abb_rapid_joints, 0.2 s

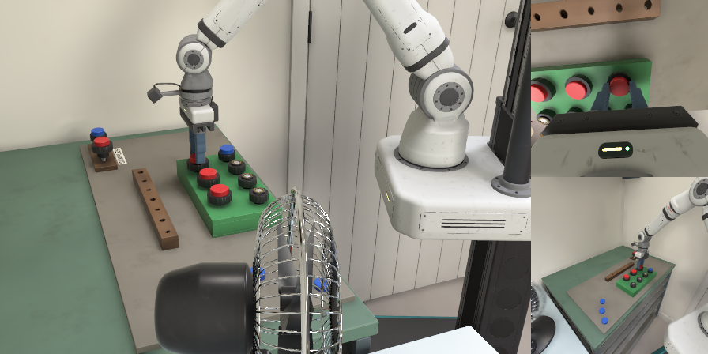R joints -4 31 105 0 43 -17, 583 41 90, 1 0 -100, 37 -93 0, 35. Torso joints 463. Camera 423 1285 658, 1 -89 -45, -100 -1 1
MoveAbsJ [-4.5,31.4,105.1,0.1,43.0,-17.4], vmax, fine, tool0;
g_MoveTo 34.6;
Set_torso [463.4];

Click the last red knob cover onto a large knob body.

MoveAbsJ [-4.5,32.4,105.1,0.1,42.2,-17.4], vmax, fine, tool0;
g_MoveTo 22.7;
